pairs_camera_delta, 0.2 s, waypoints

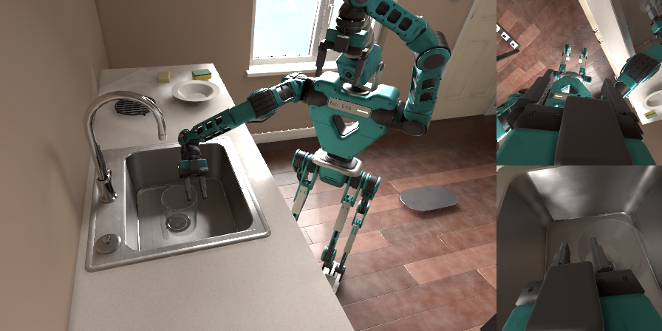R -175 103 1115, 17 94 -28, -95 9 -30, 40. L 245 -246 907, -6 78 62, -88 -34 34, 94. Camera 1665, 5 -78 -62

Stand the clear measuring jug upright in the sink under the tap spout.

R: position x=+0 y=-1 z=+0 grip=+2 | L: position x=+0 y=+0 z=+0
